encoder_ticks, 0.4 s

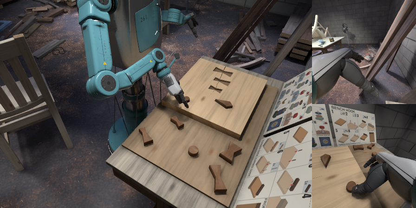R joints 37 43 -82 127 -7 -96 143, 392 -167 89, 42 32 -85, 60 -80 0, 49, tips 15 3 125, 15 91 125, 7 44 74. L joints -30 11 -15 144 121 104 -56, 238 366 144, 55 32 -77, 37 -92 -12, 96, tips 15 12 123, 21 -106 124, 4 -106 125. Torso joints 422. Base. Camera 633 -878 793, -34 62 -70, 88 47 -1
2470,2537,1118,3490,1966,958,3676,49,15,3,125,15,91,125,7,44,74,1707,2177,1875,3686,3428,3229,1409,96,15,12,123,21,-106,124,4,-106,125,422,0,0,2048

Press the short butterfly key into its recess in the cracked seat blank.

2497,2768,1096,3511,1977,1290,3616,53,15,0,124,15,92,125,7,44,74,1707,2177,1875,3684,3428,3228,1410,96,15,12,123,21,-106,124,4,-106,125,422,0,0,2048
